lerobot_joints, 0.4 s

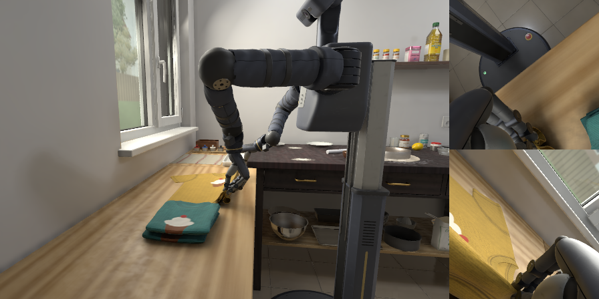R joints 32 70 -93 134 -31 -75 98, 380 -279 910, 37 -17 -91, 93 0 37, 0, tips 15 39 125, 22 52 126, 5 49 125, -12 47 122, -27 49 109. L joints 90 27 -124 117 79 -60 -88, 379 107 910, 52 0 -85, 85 0 52, 0, tips 15 -40 125, 22 -52 126, 2 -50 125, -13 -47 122, -28 -49 109. Torso joints 801. Base. Camera 275 966 1206, 13 -98 -17, -99 -14 0
{"right_j1.pos": 31.7, "right_j2.pos": 70.4, "right_j3.pos": -92.7, "right_j4.pos": 133.7, "right_j5.pos": -31.0, "right_j6.pos": -75.1, "right_j7.pos": 98.3, "right_grip.pos": 0, "right_thumb_x.pos": 15.5, "right_thumb_y.pos": 39.2, "right_thumb_z.pos": 124.9, "right_index_x.pos": 21.8, "right_index_y.pos": 52.0, "right_index_z.pos": 126.2, "right_middle_x.pos": 5.5, "right_middle_y.pos": 49.1, "right_middle_z.pos": 124.6, "right_ring_x.pos": -12.5, "right_ring_y.pos": 46.6, "right_ring_z.pos": 122.0, "right_little_x.pos": -27.2, "right_little_y.pos": 49.3, "right_little_z.pos": 109.2, "left_j1.pos": 89.9, "left_j2.pos": 26.8, "left_j3.pos": -123.9, "left_j4.pos": 117.4, "left_j5.pos": 79.2, "left_j6.pos": -60.0, "left_j7.pos": -87.7, "left_grip.pos": 0, "left_thumb_x.pos": 14.5, "left_thumb_y.pos": -39.9, "left_thumb_z.pos": 124.9, "left_index_x.pos": 22.2, "left_index_y.pos": -52.0, "left_index_z.pos": 126.2, "left_middle_x.pos": 1.6, "left_middle_y.pos": -50.4, "left_middle_z.pos": 125.0, "left_ring_x.pos": -12.7, "left_ring_y.pos": -47.1, "left_ring_z.pos": 121.5, "left_little_x.pos": -28.0, "left_little_y.pos": -48.7, "left_little_z.pos": 109.2, "t1.pos": 801.2, "forward.pos": 0.0, "left.pos": 0.0, "turn_left.pos": 0.0}

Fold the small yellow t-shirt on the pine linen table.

{"right_j1.pos": 27.7, "right_j2.pos": 69.6, "right_j3.pos": -94.5, "right_j4.pos": 132.1, "right_j5.pos": -36.5, "right_j6.pos": -76.2, "right_j7.pos": 101.5, "right_grip.pos": 0, "right_thumb_x.pos": 20.4, "right_thumb_y.pos": 78.6, "right_thumb_z.pos": 103.1, "right_index_x.pos": 18.3, "right_index_y.pos": 28.6, "right_index_z.pos": 114.6, "right_middle_x.pos": 5.1, "right_middle_y.pos": 39.7, "right_middle_z.pos": 119.4, "right_ring_x.pos": -12.5, "right_ring_y.pos": 46.5, "right_ring_z.pos": 122.0, "right_little_x.pos": -27.1, "right_little_y.pos": 49.6, "right_little_z.pos": 109.1, "left_j1.pos": 86.9, "left_j2.pos": 26.2, "left_j3.pos": -125.3, "left_j4.pos": 118.1, "left_j5.pos": 76.0, "left_j6.pos": -59.0, "left_j7.pos": -85.0, "left_grip.pos": 0, "left_thumb_x.pos": 20.1, "left_thumb_y.pos": -78.9, "left_thumb_z.pos": 102.8, "left_index_x.pos": 19.0, "left_index_y.pos": -28.4, "left_index_z.pos": 114.5, "left_middle_x.pos": 4.7, "left_middle_y.pos": -40.0, "left_middle_z.pos": 119.3, "left_ring_x.pos": -12.5, "left_ring_y.pos": -47.8, "left_ring_z.pos": 121.6, "left_little_x.pos": -27.9, "left_little_y.pos": -49.5, "left_little_z.pos": 109.2, "t1.pos": 801.2, "forward.pos": 0.0, "left.pos": 0.0, "turn_left.pos": 0.0}
